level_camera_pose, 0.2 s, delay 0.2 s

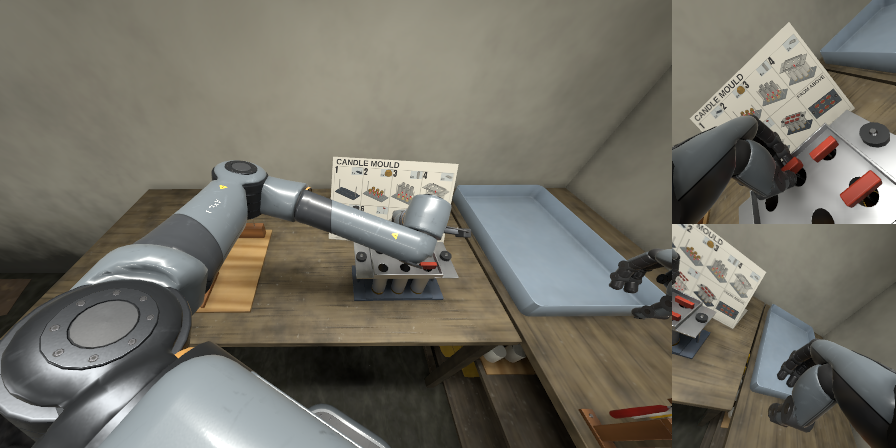R 499 350 180, 1 100 -2, 33 1 94, 34, tips 17 22 123, 26 72 125, 6 72 124, -13 40 66. L 189 479 417, -4 100 1, -8 1 -100, 8, tips 17 -33 124, 24 -58 125, 6 -56 125, -13 -42 57. Base. Head 27 45. Camera 646, 0 70 71, 100 0 0
R625588295501600498533501594034t500500500i500500500m500500500r500500500 L547620354496600501492501400008t500500500i500500500m500500500r500500500 B500500500 E500500

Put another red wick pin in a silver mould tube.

Rt500499500r500499500 L547624354498599511492511401000t501492497i500503498m500505498
